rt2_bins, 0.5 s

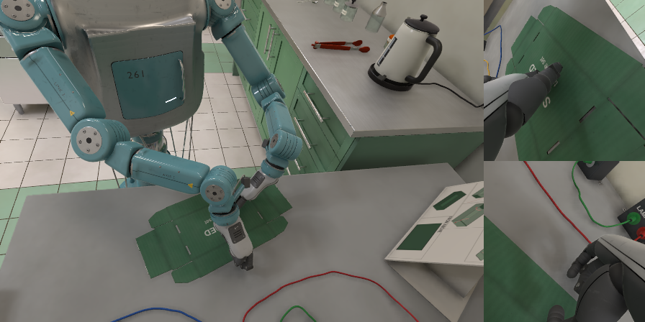R 618 -2 14, -13 0 -99, 99 0 -13, 27, tips 16 18 106, 16 76 108, 6 44 74. L 528 133 3, 18 16 -97, -1 99 16, 30, tips 56 -104 75, 27 -143 97, 5 -155 100. Base. Camera 824 -227 695, -50 46 -74, 55 82 14

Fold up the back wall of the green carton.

0 124 126 117 128 127 122 185 128 128 128 128 128 128 128 128 128 128 130 124 128 128 128 213 128 128 128 128 128 128 128 130 129 128 128 128
